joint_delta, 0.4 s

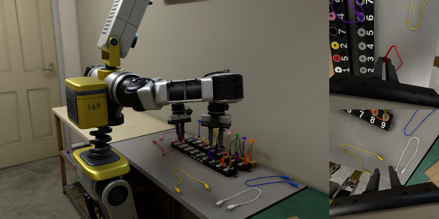R joints 115 65 -123 125 92 -76 21, 355 -263 196, 0 -1 -100, 58 -81 1, 25. L joints 68 31 -84 98 77 -77 -34, 422 60 106, -3 -21 -98, -98 18 -1, 10. Torso joints 473. Base. Camera -415 -1078 643, 53 81 -27, 84 -55 -1

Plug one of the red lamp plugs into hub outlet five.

R500500500500501500499500 L468499541484485569621490
